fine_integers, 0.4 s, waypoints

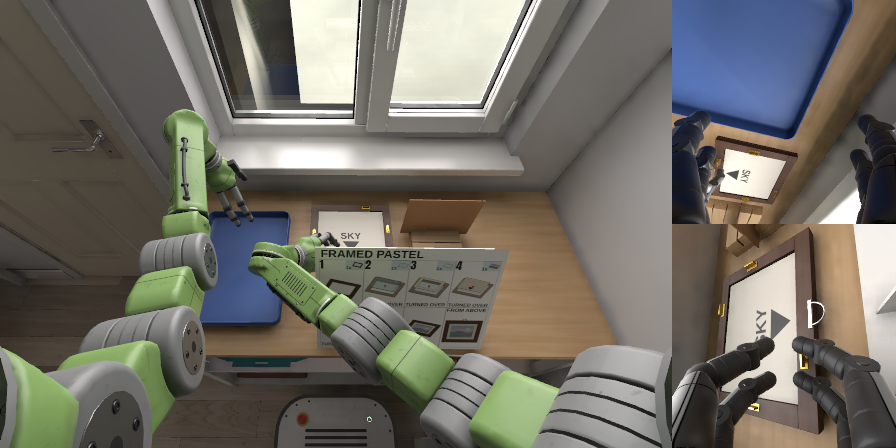R 541 15 61, 49 -53 -69, -82 -2 -57, 15, tips 18 -16 146, 18 15 146, -18 16 146, -18 -15 146. L 645 267 170, 6 -20 -98, 96 27 0, 126, tips 18 74 147, 18 -74 147, -18 -74 147, -18 74 147. Base. Head 0 56. Camera 106 2 852, 55 0 -83, 0 -100 0
54074,1522,6099,-18503,21813,-12209,1478,1845,-1551,14608,1842,1528,14625,-1842,1595,14649,-1842,-1543,14647,64456,26708,16956,17883,23657,-1878,12610,1843,7401,14657,1842,-7406,14654,-1842,-7407,14654,-1842,7409,14653,0,0,0,-2,9801

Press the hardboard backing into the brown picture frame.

53052,1509,7295,-18486,21835,-12110,1493,1845,-1509,14609,1842,1466,14617,-1842,1524,14640,-1842,-1484,14638,64474,26712,16949,17885,23662,-1870,12610,1843,7401,14657,1842,-7409,14653,-1842,-7409,14653,-1842,7409,14653,13,0,0,-2,9801
